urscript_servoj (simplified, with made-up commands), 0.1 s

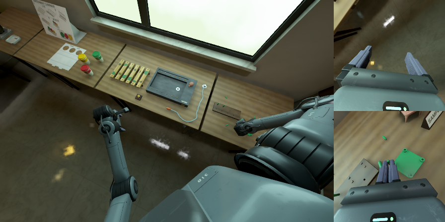R joints -37 74 -46 94 -5 -64 3, 12 -656 55, -11 -74 -67, -98 20 -7, 6. L joints 18 -4 -16 87 6 -105 84, 520 116 201, 0 -2 -100, -96 28 -1, 94. Torso joints 609. Base. Camera 204 -31 915, 28 -20 -94, -57 -82 0
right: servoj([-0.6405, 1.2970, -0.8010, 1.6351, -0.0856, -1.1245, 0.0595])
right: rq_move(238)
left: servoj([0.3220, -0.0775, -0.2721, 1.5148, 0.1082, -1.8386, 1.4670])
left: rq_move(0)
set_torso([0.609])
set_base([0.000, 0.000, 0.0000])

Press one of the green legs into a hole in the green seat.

right: servoj([-0.6145, 1.2910, -0.8570, 1.6242, -0.0515, -1.1228, -0.0332])
right: rq_move(254)
set_base([0.000, 0.000, -0.0003])
